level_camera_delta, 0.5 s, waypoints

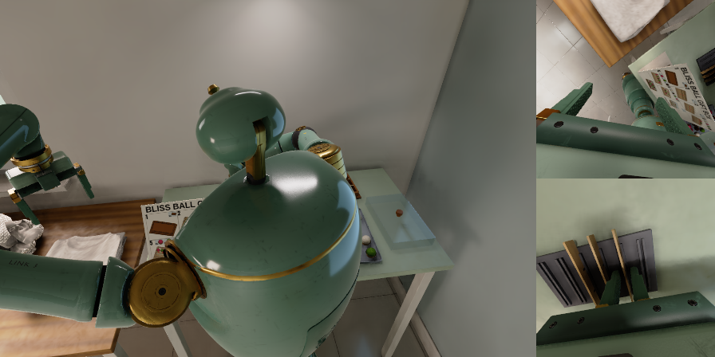R -149 856 958, 1 100 0, 99 -1 11, 19. L -503 458 516, 0 100 0, 69 0 72, 110. Base. Camera 891, -2 61 79, 100 3 0

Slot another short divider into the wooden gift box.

R501487500499500501481 L500500500
